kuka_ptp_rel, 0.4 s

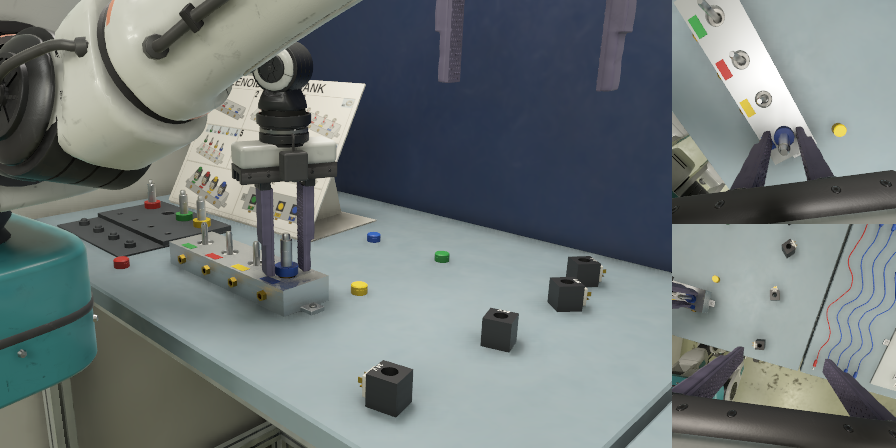R joints 163 63 -132 92 -61 115 -156, 360 -420 309, 0 0 -100, 0 -100 0, 128. L joints 112 -7 -116 78 119 -69 135, 431 -83 41, 0 0 -100, 87 -49 0, 39. Torso joints 356. Base. Camera -188 -635 339, 77 58 -28, 60 -80 1

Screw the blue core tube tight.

L: PTP_REL {A1 -0.23, A2 0.15, A3 0.32, A4 0.01, A5 -0.40, A6 -0.23, A7 -1.81}
L: GRIP(0.3)
